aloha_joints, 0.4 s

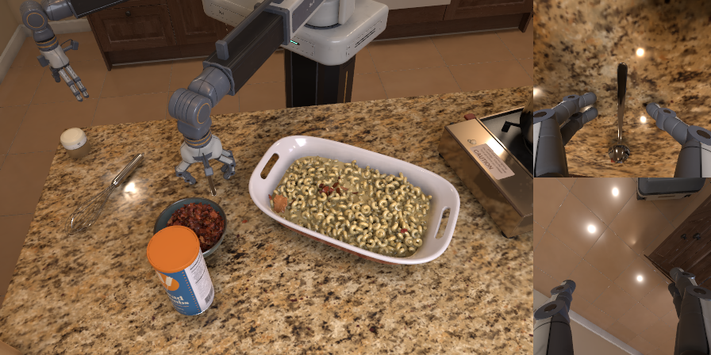R joints 20 87 213 0 -87 -110, 644 -387 895, 0 0 -100, 0 100 0, 126, tips 0 -75 146, 12 74 147, -12 74 147. L joints 11 89 208 5 -95 135, 646 269 923, -8 -10 -99, 83 -55 -1, 66, tips 0 41 141, 12 -42 142, -12 -41 143. Torso joints 662. Camera 1046 868 1712, -46 -46 -76, -65 75 -6
[0.199, 1.561, 0.208, 0.083, -1.660, 2.362, 0.52, 0.000, 0.041, 0.141, 0.012, -0.042, 0.142, -0.012, -0.041, 0.143, 0.349, 1.521, 0.213, -0.001, -1.521, -1.920, 1.00, 0.000, -0.075, 0.146, 0.012, 0.074, 0.147, -0.012, 0.074, 0.147, 0.662]

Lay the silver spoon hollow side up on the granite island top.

[0.207, 1.591, 0.206, 0.098, -1.693, 2.360, 0.62, 0.000, 0.043, 0.142, 0.012, -0.064, 0.144, -0.012, -0.040, 0.143, 0.350, 1.522, 0.213, -0.001, -1.522, -1.921, 1.00, 0.000, -0.075, 0.146, 0.012, 0.074, 0.147, -0.012, 0.074, 0.147, 0.661]
